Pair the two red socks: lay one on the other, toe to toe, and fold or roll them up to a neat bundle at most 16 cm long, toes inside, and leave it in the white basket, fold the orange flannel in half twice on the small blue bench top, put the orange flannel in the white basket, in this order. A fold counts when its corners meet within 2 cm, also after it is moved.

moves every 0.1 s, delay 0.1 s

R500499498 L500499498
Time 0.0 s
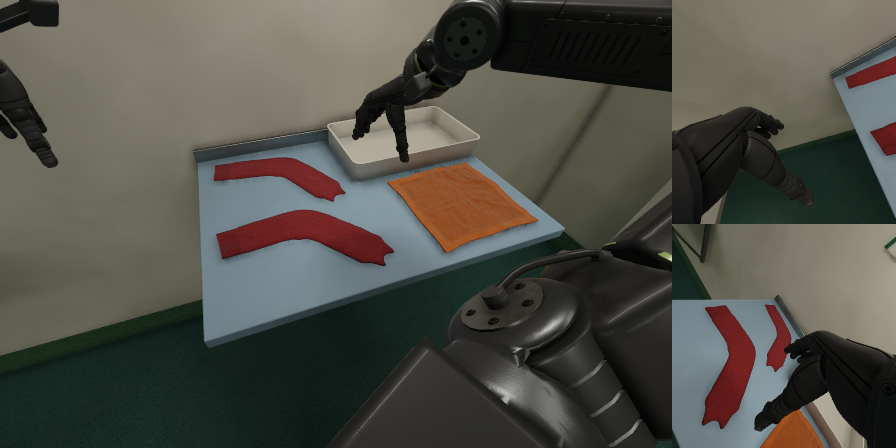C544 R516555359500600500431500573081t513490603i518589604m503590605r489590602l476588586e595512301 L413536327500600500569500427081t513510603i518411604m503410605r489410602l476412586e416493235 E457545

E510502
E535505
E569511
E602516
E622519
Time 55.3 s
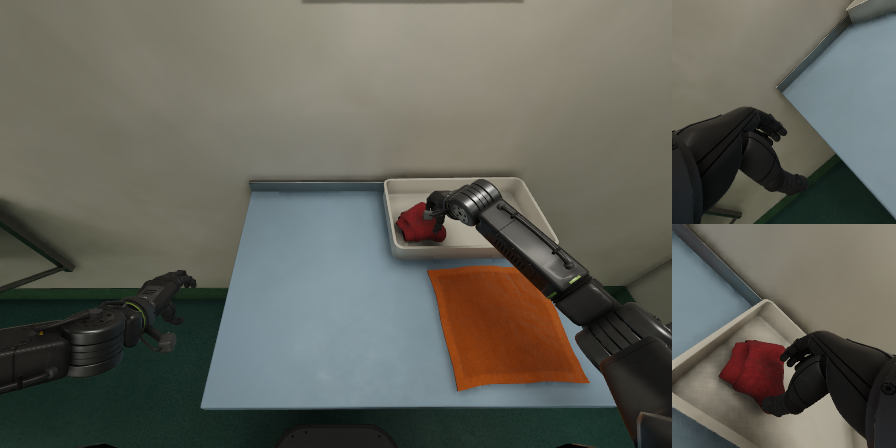C551 R560636370500600504497496600053t513506604i518572605m504572605r490572602l477574592e595593278 L421636314502598517494517402060t513497604i518424605m503424605r489425603l478425592e370552247 E500552

R513477438498488501500
R514488431498486500500
R514492430497486500500
R514494431497486500500
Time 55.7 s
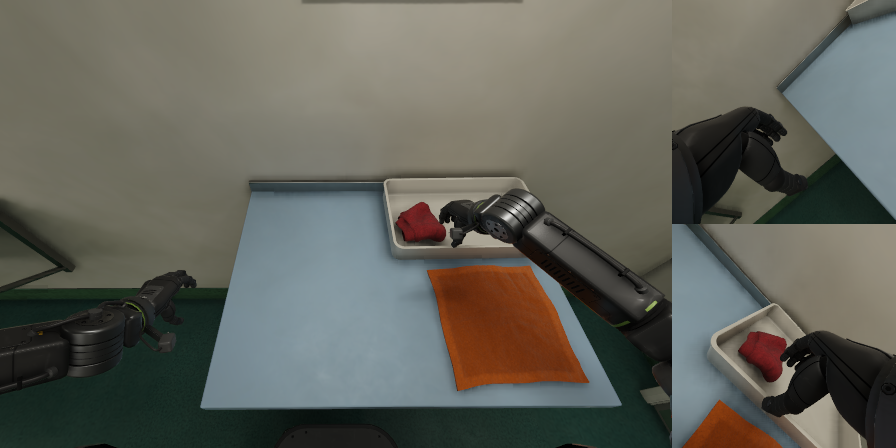C551 R564628351500600503484497599053t513506604i518572605m504572605r490572602l477574592e609587267 L421636314502598517494517402060t513497604i518424605m503424605r489425603l478425592e370552247 E500552

R513495435497487500500
R511496441498488500500
R509496450498490500500
R506497466
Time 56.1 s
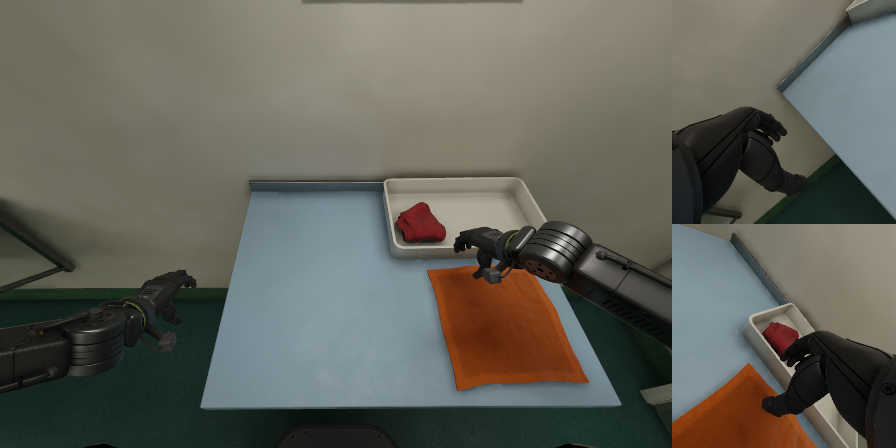C551 R568627331501600501471499596053t513506604i518572605m504572605r490572602l477574592e621574252 L421636314502598517494517402060t513497604i518424605m503424605r489425603l478425592e370552248 E500552

R503498481499496501500
hold
hold
hold
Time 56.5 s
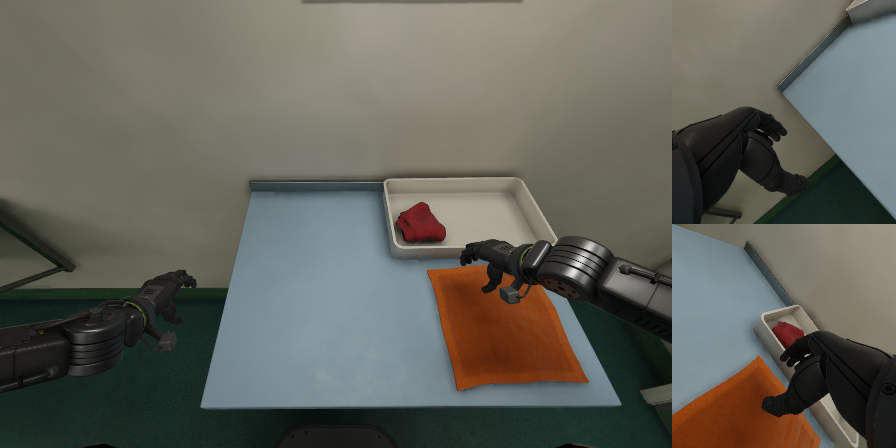C551 R569626325500600500466500594053t513506604i518572605m504572605r490572602l477574592e625565248 L421636314501598517494517402060t513497604i518424605m503424605r489425603l478425592e370552248 E500552

hold
B500498500
B500491500
B500481499
B500471499
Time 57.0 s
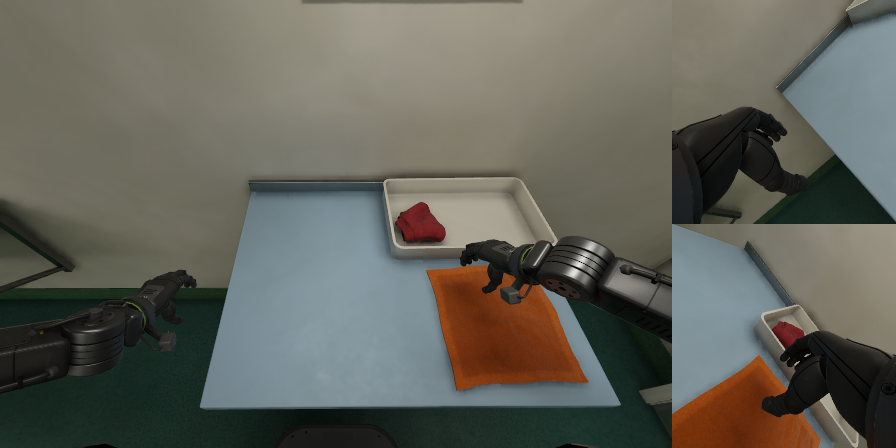C551 R569626325500600500466500594053t513506604i518572605m504572605r490572602l477574592e626565247 L422636314502598517494517402060t513497604i518424605m503424605r489425603l478425592e371552248 E500552

B500462498
B500453498
B500446498
R501500499500500500500 B500440498
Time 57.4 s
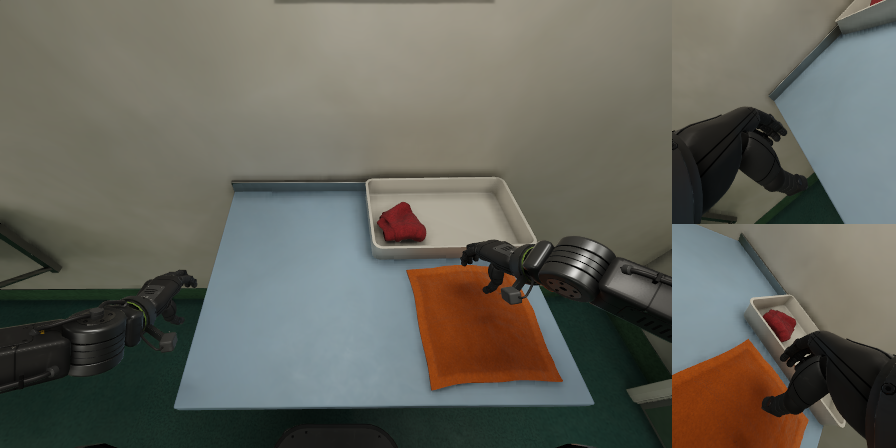C551 R570626325500600500466500594053t513506604i518572605m504572605r490572602l477574592e626564247 L422636314502598517494517402060t513497604i518424605m503424605r489425603l478425592e371552248 E500552

B500435497
B500432497
B500431497
B500431498
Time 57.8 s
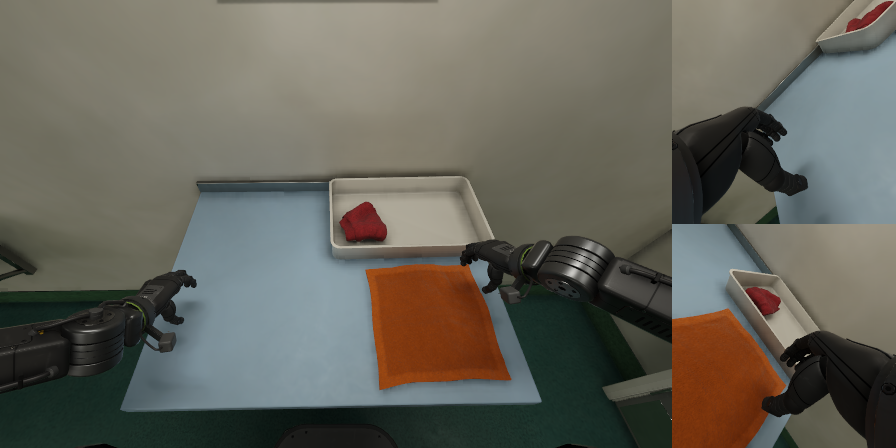C551 R569626325500600500466500594053t513506604i518572605m504572605r490572602l477574592e625565247 L422636314502598517494517402060t513497604i518424605m503424605r489425603l478425592e371552248 E500552

B500432497
B500435497
B500439497
B500445498
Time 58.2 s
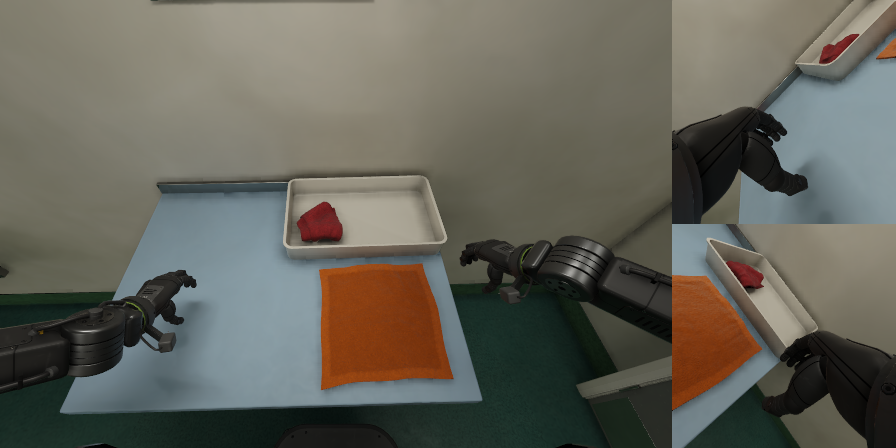C551 R569626325500600500466500594053t513506604i518572605m504572605r490572602l477574592e624565247 L421636314501598517494517402060t513497604i518424605m503424605r489425603l478425592e370552248 E500552

B500452499
B500461499
B500470499
B500480499
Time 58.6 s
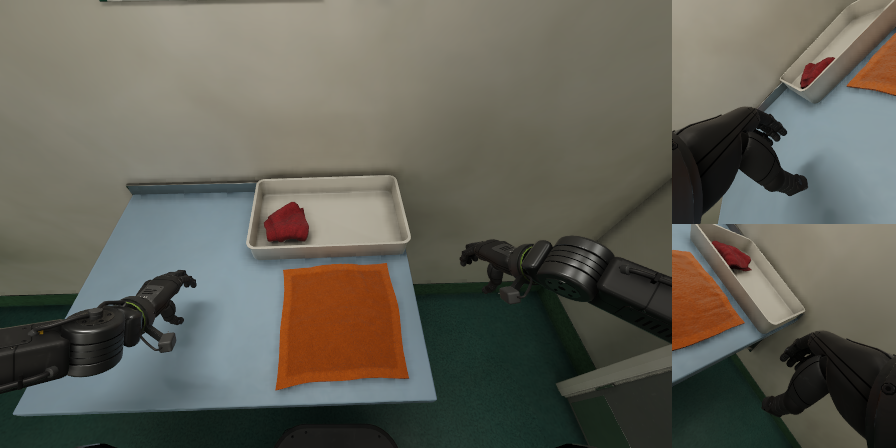C551 R569626325500600500466500594053t513506604i518572605m504572605r490572602l477574592e624565248 L421636314501598517494517402060t513497604i518424605m503424605r489425603l478425592e369552247 E500552

B501490499
hold
hold
hold
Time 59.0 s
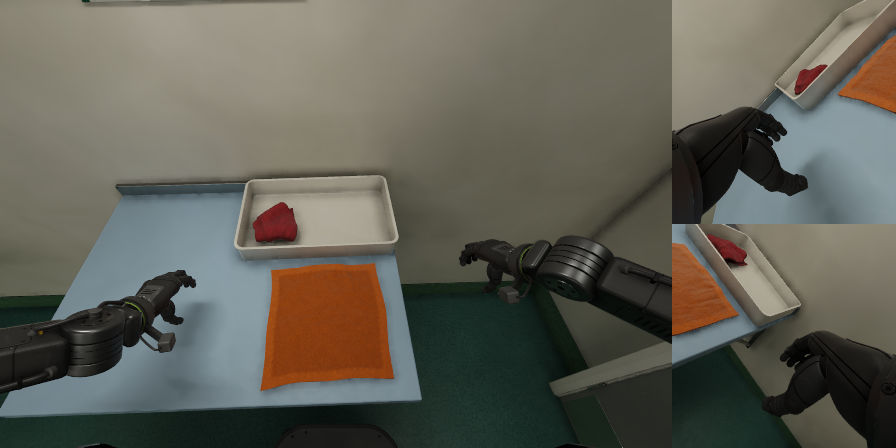C551 R569626325500600500466500594053t513506604i518572605m504572605r490572602l477574592e624565248 L421636314501598517494517402060t513497604i518424605m503424605r489425603l478425592e369552248 E500552

hold
hold
hold
hold
